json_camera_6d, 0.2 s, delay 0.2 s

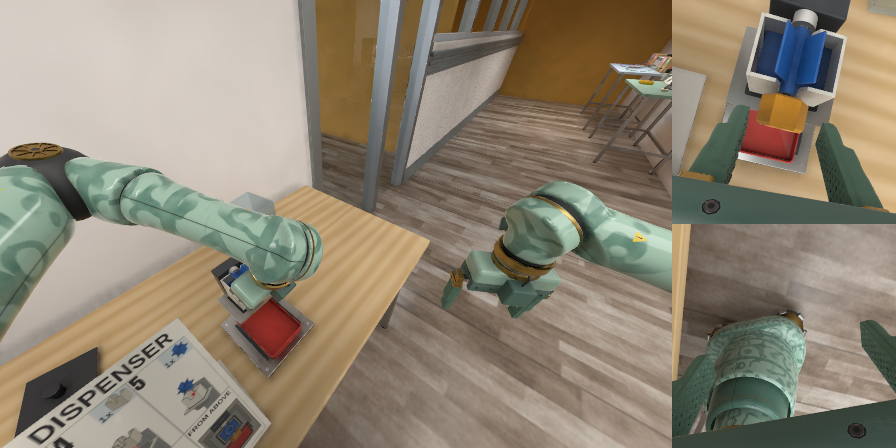R 267 151 415, 0 75 66, 99 10 -11, 110. L -150 124 442, -42 44 79, 58 -54 61, 52. Base. Camera 610, 0 -75 -66
{"right": {"position": [0.267, 0.151, 0.415], "rotation": [0.147, -0.649, 0.747, 0.989, 0.096, -0.111], "gripper": 0.110}, "left": {"position": [-0.150, 0.124, 0.442], "rotation": [-0.696, -0.718, 0.032, 0.584, -0.538, 0.608], "gripper": 0.052}, "base": [0.000, 0.000, 0.000]}

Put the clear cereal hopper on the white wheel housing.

{"right": {"position": [0.267, 0.151, 0.415], "rotation": [0.147, -0.649, 0.746, 0.989, 0.096, -0.111], "gripper": 0.110}, "left": {"position": [-0.167, 0.063, 0.426], "rotation": [-0.887, -0.416, -0.199, 0.142, -0.657, 0.740], "gripper": 0.040}, "base": [0.000, 0.000, 0.000]}
